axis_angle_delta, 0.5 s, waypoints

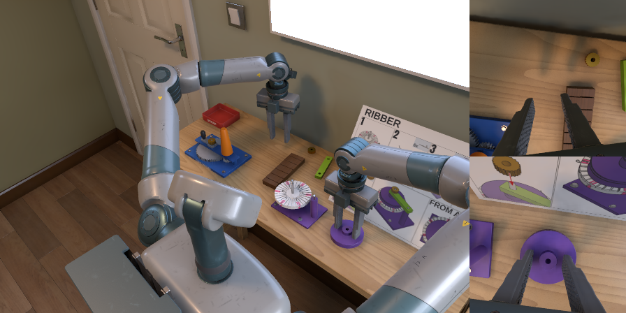R 481 17 30, 0 0 -100, 7 -100 0, 46. L 606 399 80, 0 0 -100, 34 -94 0, 42. Camera -167 -434 944, 44 64 -63, 76 -64 -11

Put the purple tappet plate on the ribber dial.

right position: 0.0 0.0 0.2; rotation: -0.67 0.74 -0.02 0.1; gripper: 0.0
